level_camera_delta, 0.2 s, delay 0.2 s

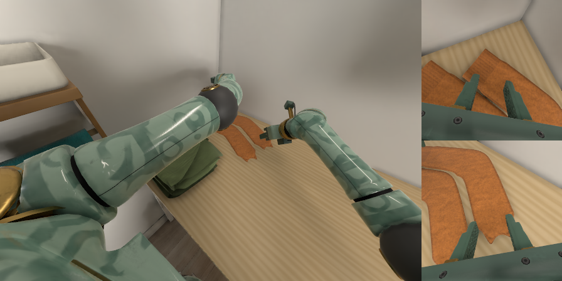R 242 389 447, -12 76 64, 98 -1 19, 46. L 32 387 654, -11 84 53, 98 1 20, 41. Base. Head 34 43. Camera 1250, 0 68 73, 100 0 0

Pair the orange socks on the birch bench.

R502527517500500500500 L501529514503500501500 B500500500 E500500
